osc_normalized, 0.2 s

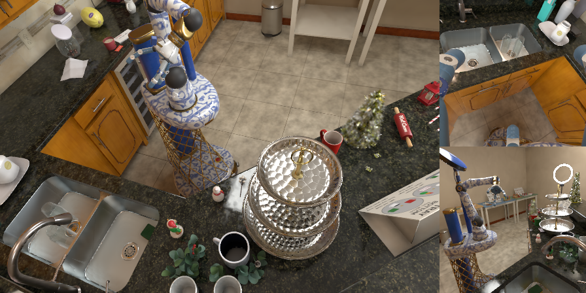R 263 -188 468, -9 -86 -50, -96 22 -20, 136, tips 0 -68 151, 69 40 146, -69 40 146. Base. Camera 1092 -437 1110, -51 30 -81, 63 76 -12

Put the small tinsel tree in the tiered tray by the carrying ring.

[0.000, 0.000, 0.000, 0.000, 0.000, 0.000, -0.65, 0.000, 0.108, 0.003, -0.017, -0.012, 0.002, 0.017, -0.012, 0.002, 0.000, 0.000, 0.000]
